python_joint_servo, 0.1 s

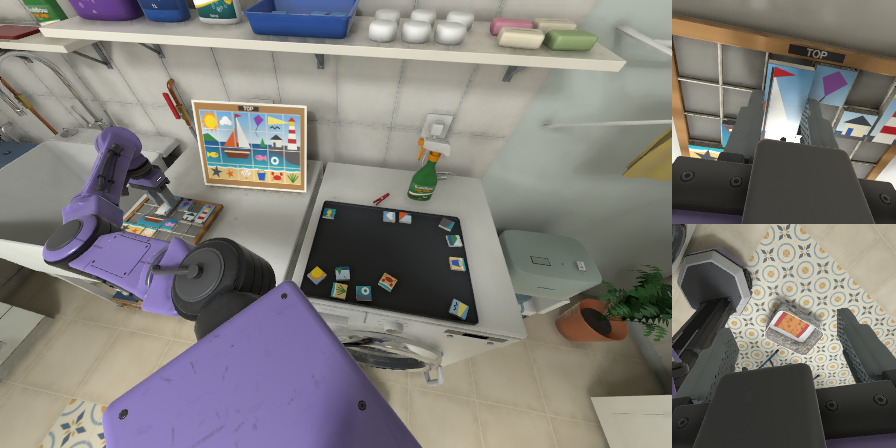R joints 151 -6 -92 82 77 -130 -37, 258 -561 464, 0 0 -100, 0 -100 0, 94. L joints 107 130 83 60 -68 -110 3, 7 811 48, 0 0 -100, 61 -80 0, 37. Torso joints 750. Base. Head 50 52. Camera 98 58 608, 39 47 -79, 77 -64 0
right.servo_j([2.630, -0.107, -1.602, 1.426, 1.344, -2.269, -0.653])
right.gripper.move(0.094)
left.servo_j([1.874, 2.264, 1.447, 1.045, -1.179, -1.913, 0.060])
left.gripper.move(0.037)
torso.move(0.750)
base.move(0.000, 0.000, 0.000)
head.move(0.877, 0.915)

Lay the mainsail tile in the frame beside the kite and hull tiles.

left.servo_j([1.888, 2.270, 1.429, 1.042, -1.195, -1.884, 0.049])
left.gripper.move(0.027)
head.move(0.875, 0.915)
